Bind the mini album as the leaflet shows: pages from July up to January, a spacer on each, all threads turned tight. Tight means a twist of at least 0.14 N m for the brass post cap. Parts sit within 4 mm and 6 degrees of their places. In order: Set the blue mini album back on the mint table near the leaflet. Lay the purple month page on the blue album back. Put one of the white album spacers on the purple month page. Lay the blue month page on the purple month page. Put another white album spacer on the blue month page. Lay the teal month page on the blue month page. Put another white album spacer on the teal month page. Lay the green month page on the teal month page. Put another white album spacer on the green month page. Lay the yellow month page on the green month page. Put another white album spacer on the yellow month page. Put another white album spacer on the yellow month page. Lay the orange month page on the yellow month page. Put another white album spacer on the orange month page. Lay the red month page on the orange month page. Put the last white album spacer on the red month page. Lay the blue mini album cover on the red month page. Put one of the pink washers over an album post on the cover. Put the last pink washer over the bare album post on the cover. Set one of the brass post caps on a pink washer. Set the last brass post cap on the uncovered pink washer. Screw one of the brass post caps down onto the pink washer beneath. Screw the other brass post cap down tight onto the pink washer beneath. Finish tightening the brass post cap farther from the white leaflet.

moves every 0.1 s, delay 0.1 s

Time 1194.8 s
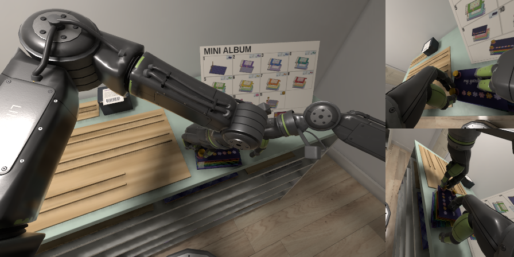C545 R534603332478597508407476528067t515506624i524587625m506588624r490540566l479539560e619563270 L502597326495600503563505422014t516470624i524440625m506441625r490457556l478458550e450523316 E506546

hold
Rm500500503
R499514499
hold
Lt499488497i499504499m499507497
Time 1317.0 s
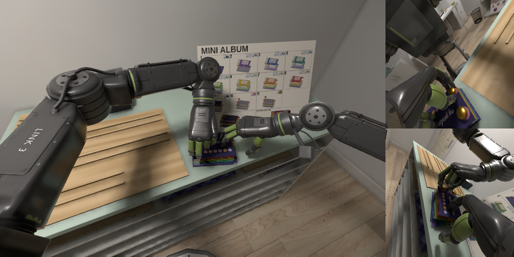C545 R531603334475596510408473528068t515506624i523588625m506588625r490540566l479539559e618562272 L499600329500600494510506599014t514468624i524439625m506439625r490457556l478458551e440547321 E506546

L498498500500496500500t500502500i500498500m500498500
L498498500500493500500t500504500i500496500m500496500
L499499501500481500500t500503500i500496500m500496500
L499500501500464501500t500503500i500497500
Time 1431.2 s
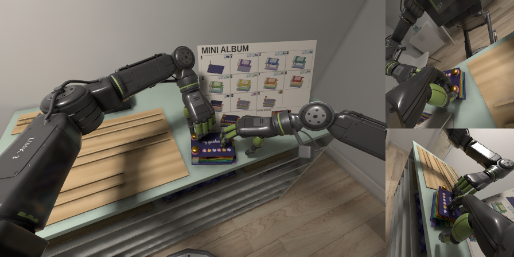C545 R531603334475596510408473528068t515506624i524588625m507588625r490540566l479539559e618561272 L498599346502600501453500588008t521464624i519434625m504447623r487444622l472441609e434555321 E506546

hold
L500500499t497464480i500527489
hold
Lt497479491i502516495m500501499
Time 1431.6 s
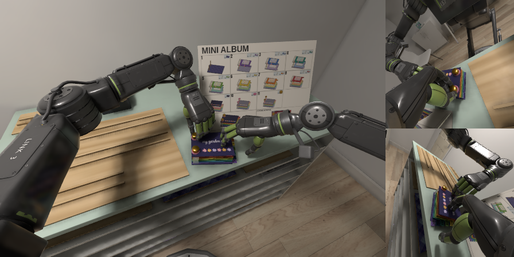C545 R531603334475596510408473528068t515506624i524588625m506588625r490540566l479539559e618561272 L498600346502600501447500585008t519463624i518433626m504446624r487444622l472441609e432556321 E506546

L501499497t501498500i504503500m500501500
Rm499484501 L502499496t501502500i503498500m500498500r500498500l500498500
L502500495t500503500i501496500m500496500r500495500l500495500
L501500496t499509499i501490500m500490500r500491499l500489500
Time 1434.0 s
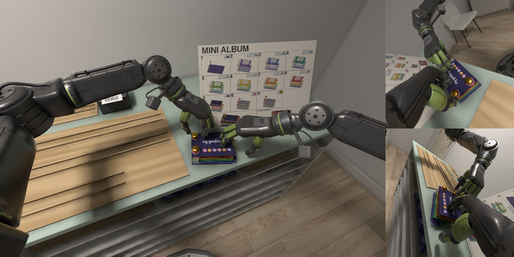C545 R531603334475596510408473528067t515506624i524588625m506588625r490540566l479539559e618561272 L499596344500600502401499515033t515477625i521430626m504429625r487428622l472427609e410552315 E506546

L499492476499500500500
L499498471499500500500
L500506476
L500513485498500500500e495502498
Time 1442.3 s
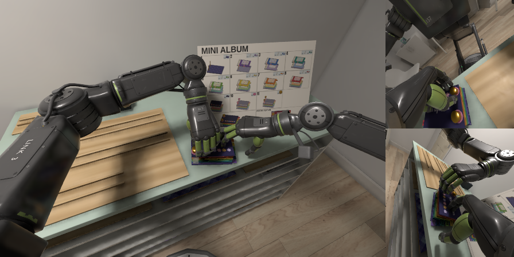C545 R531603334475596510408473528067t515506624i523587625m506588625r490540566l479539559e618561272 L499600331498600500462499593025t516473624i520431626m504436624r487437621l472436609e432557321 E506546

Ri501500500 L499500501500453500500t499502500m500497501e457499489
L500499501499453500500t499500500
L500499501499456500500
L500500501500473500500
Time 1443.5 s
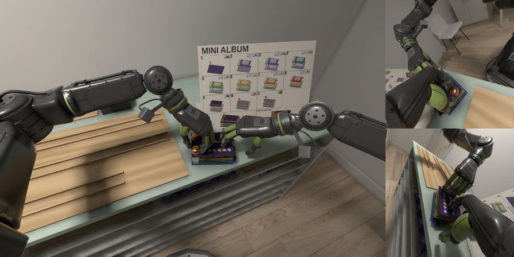C545 R531603334475596510408473528067t515506624i524588625m506588625r490540566l479539559e618561272 L498600331499600499405499532021t515472624i521435626m504437625r487436622l472434609e408556314 E506546

L500500501500503500500t500497500i500501499m500505500r500505500l500505500
L500500501500507500500t500501500m500505500r500506500l501505500
L500500501500511500500t501487496i499512497m500503498r500505500l501504500
L500500501500515500500t503473489i499519494m501506496
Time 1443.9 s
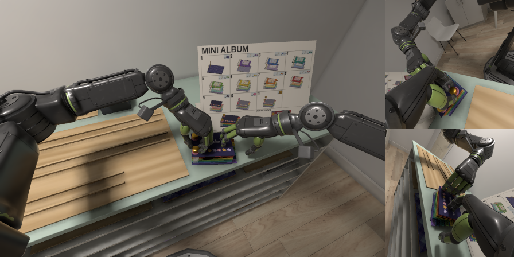C545 R531603334475596510408473528067t515506624i524588625m506588625r490540566l479539559e618561272 L498599331499600499408499539016t515470624i521435626m504442626r487443622l472441609e409556314 E506546

L500500501500518500500t503472489i499519494e515501506
L501500501500519499500i499520494l500501500
L501500500500520499500t503472488i499523492m500506498
L500500500500520500500t503468485i499525490m500506497
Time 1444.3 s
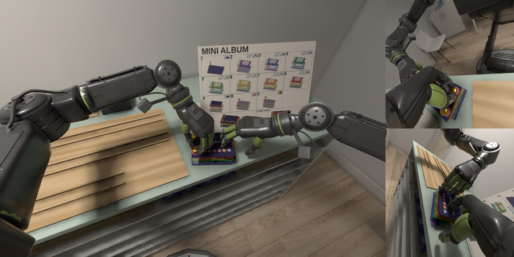C545 R531603334475596510408473528067t515506624i524588625m507588625r490540566l479539559e618561272 L499600332499600500421500562011t516466623i521436626m504444624r487445622l473443609e415557316 E506546

L500501499500519500500t503465482i498527488m500507497e518499506
L501501499500519500500t503466483
L501501499500518500500t504466483i493527489m501508497r500503500l500503500
L501503500500514500500t505474489i494527489
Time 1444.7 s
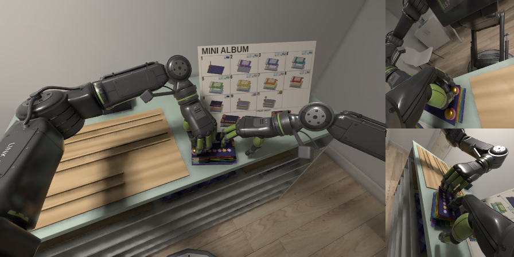C545 R531603334475596511408473528067t515506624i524588625m506588625r490540566l479539559e618561272 L499599332499600500442499582003t514459621i525437626m504445624r487445622l473443609e422557319 E506546

L501504500500509500500t505474487i496525490
L500504500500507501500t504476489i498524491m501506496
L499505500500506501500t502480491i497516494m500503498
L499506501500506501500t501485494i496510497m500501500
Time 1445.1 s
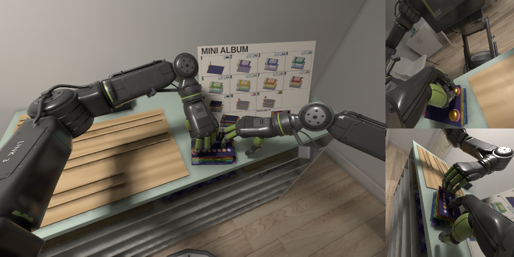C545 R531603334475596511408473528067t515506624i524588625m506588625r490540566l479539559e618561272 L499598331499600500455499589001t516460622i522441625m504448624r487448622l473446609e427557320 E506546

L499506501500507500500t499490496i500509497m500498500
Rm499486501 L499506501500511500500t498496498i500506498m500496501e510499502
L499506500500516500500t497500500i500505499m500495502e513498502
L500506500500518501500t497499500e517500502
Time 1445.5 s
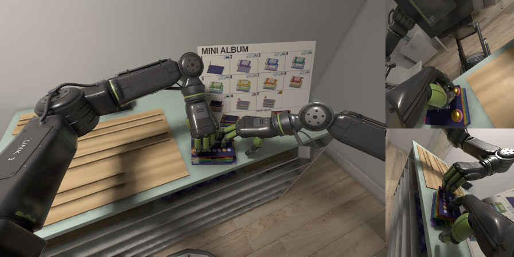C545 R531603334475596511408473528067t515506624i524588625m506588625r490540566l479539559e618561273 L499598331499600500469500595002t516461622i522441626m504447623r487448622l473446609e430556321 E506546

Rm500486501 L500506501501518500500i500504499m500499500e516500502
L500507502501511500500t497497499m500501499
hold
L499507502500501501500
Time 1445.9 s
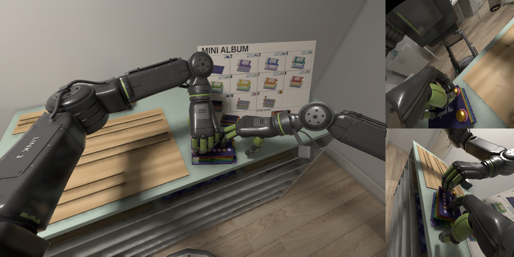C545 R531603334475596511408473528067t515506624i524588625m506588625r490540566l479539559e618561273 L499598331499600501489499599004t516462623i522441626m504445624r487448622l473446609e436555322 E506546

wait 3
Rm500486501
hold
hold
L500500502500500500500
hold
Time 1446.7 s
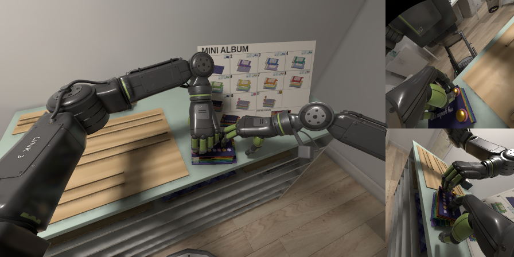C545 R531603334475596511408473528067t515506624i524588625m506588625r490540566l479539559e618561273 L499598331499600501490499599004t516462623i522441626m504445624r487448622l473446609e437555321 E506546

Lt498497499r500501500
Lt502499500i499505499
L500500501500500500500
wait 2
Lt501498499m500501500
Lt501497499i500505498
Lt501498499i500503498m500499500r500498500l500499500
Lt500505501i500497499m500494501r500491500l499493501
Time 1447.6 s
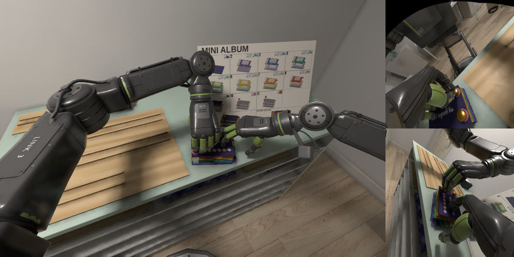C545 R531603334475596510408473528067t515506624i524588625m506588625r490540566l479539559e618561272 L499597331499600500490500600001t515461622i521443626m504445624r487449622l473446609e437555321 E506546

Lt500512502i500490500m500488501r500486500l499485500
Lt500515503i500488501m500487501r500484500l500485500
Lt500511502i500490501r500490500
Lr500494500l501495500
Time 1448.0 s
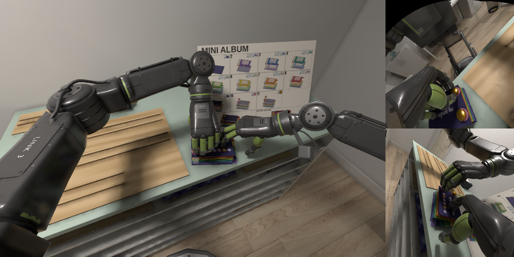C545 R531603334475596510408473528067t515506624i524588625m506588625r490540566l479539559e618561272 L499597331499600501490499600020t515470624i521435625m504435625r487436622l472434610e437555321 E506546

Lt500502500
Rm500487501
hold
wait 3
L499506501500498500500i500501500m500501500r500501500
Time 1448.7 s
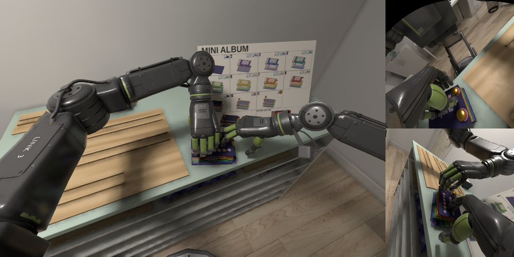C545 R531603334475596510408473528067t515506624i524588625m507588625r490540566l479539559e618561272 L499597331499600500490499600030t515475625i521431626m504431625r487430622l473429610e437555321 E506546

L499512501500497500500
L499511501500495500500
Rm499486501 L500506501500491500500
Ri499500500 L500504501499479500500
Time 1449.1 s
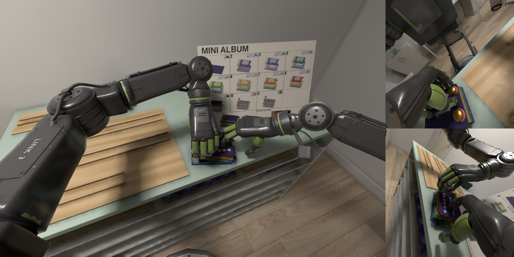C545 R531603334475596510408473528067t515506624i524588625m507588625r490540566l479539559e618561272 L499601331499600501486499599029t515475625i521431626m504432625r487431622l473429610e435557321 E506546

L499503501499467500500e469504495
L498503501499461500500t501499500
L498503500498460501500t503499500
Rm500486502 L498503500498460500500e463502489
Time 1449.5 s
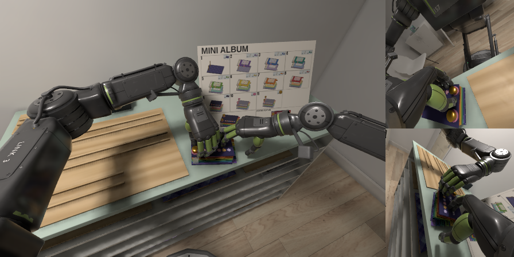C545 R531603334475596510408473528068t515506624i523588625m506588625r490540566l479539559e618561272 L499601331499600501446498584029t512475624i521432626m504432625r487431622l473429610e424558319 E506546

L499503501499462500500t504500500
Rm500486502 L499503501499476500500
Lm500499500
L500502502500498500500t499500500
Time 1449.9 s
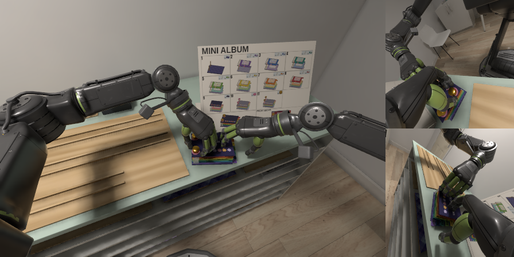C545 R532603334475596511408473528067t515506624i523588625m506588625r490540566l479539559e618561273 L499601331499600499413500548028t516475624i521433625m504432625r487431622l473429610e413558316 E506546

Li499498500
hold
hold
L498500503i500498500
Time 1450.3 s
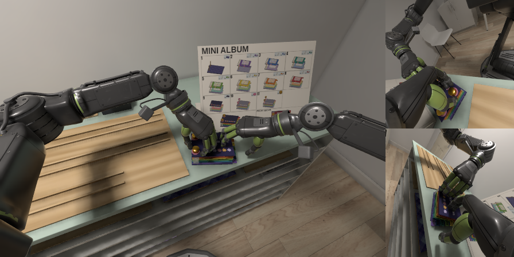C545 R531603334475596510408473528067t515506624i523588625m506588625r490540566l479539559e618561272 L499601331499600499412500547028t515475624i521432625m504431625r487431622l473429610e412558315 E506546

L497498504m500500501
hold
hold
Li500501500
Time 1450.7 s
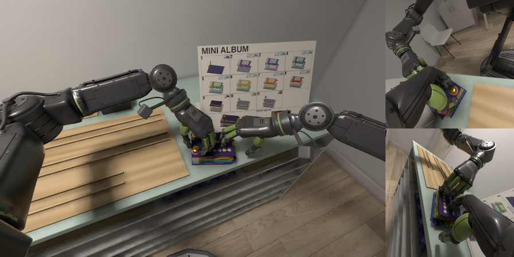C545 R531603334475596510408473528067t515506624i523588625m506588625r490540566l479539559e618561272 L498601332499600500412500547029t515475624i521430625m504431626r487431622l473429610e411558315 E506546

hold
Lt500496500i500504500m500506499r500505500l500505500
L500499501i500504500
L500499500t500496500i500504500m500506499r500505500l500505500
L500499500t500496500i500504500m500505500r500505500l500506499
Li500505500m500504500r500505500l500506499
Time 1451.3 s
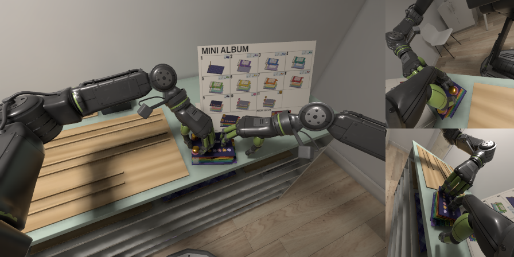C545 R531603334475596510408473528067t515506624i523588625m506588625r490540566l479539559e618561272 L498601331499600500412499547021t515471624i521434625m504437625r487436622l473434610e411558315 E506546

L499500501500501500500t500496500i501500500m500504500r500505500l500506500
L499500501500503500500t499500500i500501500m500499500r500504500
L500500501500507500500t501485495i500509497m500503498
L500500501500512500500t503474490i499517495m500506497
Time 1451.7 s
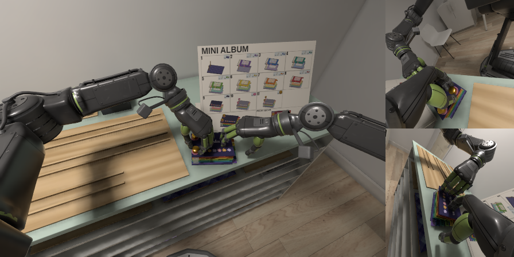C545 R531603334475596510408473528067t515506624i523588625m506588625r490540566l479539559e618561272 L498600331499600500413499549017t515469625i521435626m504440625r487442622l472440609e412558315 E506546

L500500501500514500500t503473489i499517494m500508497
L501500500499516500500i499518493r500501500l500501500e514499505
L501500500499517500500t503473488i499520492m501507497
L501500500500517500500t503469485i499522491m501507497r500501500
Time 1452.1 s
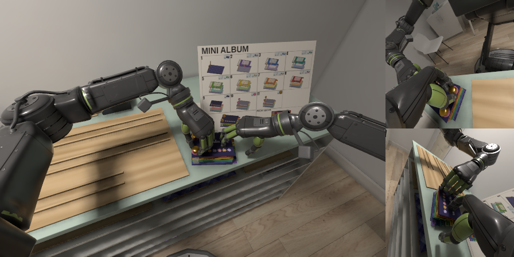C545 R531603334475596510408473528067t515506624i523588625m507588625r490540566l479539559e618561272 L498600331499600499424500565012t516466624i521435626m504443624r487443622l472441610e417558317 E506546

L501500499501517500500t502466483i499524491m501507497
Rm499486502 L500500499500517500500t502464481i499525490m500508497
L500500499500517500500t501464481i498525490
L500501499500516500500t501466482
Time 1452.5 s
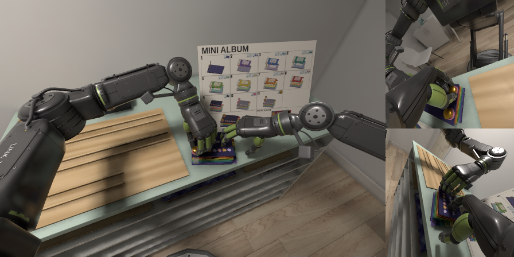C545 R531603334475596510408473528067t515506624i523588625m507588625r490540566l479539559e618561272 L499600332499600500443500582010t518465623i524436626m504443624r487444622l472442609e423558319 E506546

L501501499500512500500t502467483i495524490m501506497e510496502
L501500499500508500500t501468485i499524491
L501500499500506500500t500469485m502504498
R502519497 L500501499500505500500t499470486i500523491
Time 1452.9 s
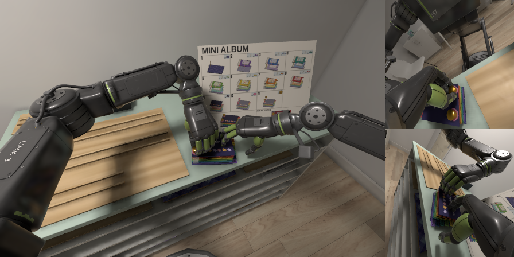C545 R531603334475596510408473528067t515506624i523588625m506588625r490540566l479539559e618561272 L499600331499600500459500591010t518465623i520435626m503445624r487444622l472442609e428557320 E506546

L500501499500505500500t498471486
L500501499500507501500t498472487m501503499
L500501499500511501500
L499501498500513500500
